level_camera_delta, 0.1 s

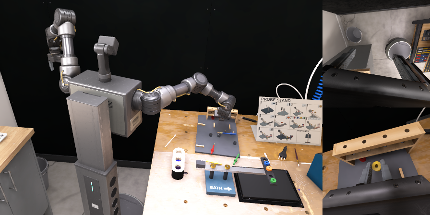R 455 1008 1569, 14 68 72, 98 0 -18, 24. L -714 738 1724, 0 100 0, 92 0 -39, 110. Base. Camera 1083, 1 51 86, 100 -2 0

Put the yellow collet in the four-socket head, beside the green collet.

R500500499500500500498 L500500500 B500500500
